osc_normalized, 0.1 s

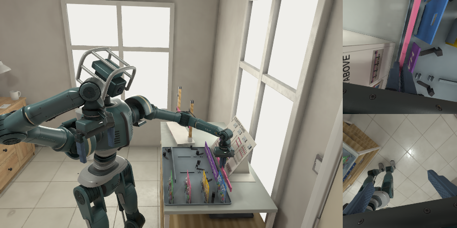R 333 -338 509, 1 0 -100, 0 -100 0, 110. L 527 411 98, 1 0 -100, -82 -57 0, 5. Base. Camera 886 -804 933, -47 79 -38, 85 52 3

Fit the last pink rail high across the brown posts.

[0.000, 0.000, 0.000, 0.000, 0.000, 0.000, -1.00, -0.030, -0.017, 0.113, 0.000, 0.000, 0.000, 1.00, 0.000, 0.000, 0.000]
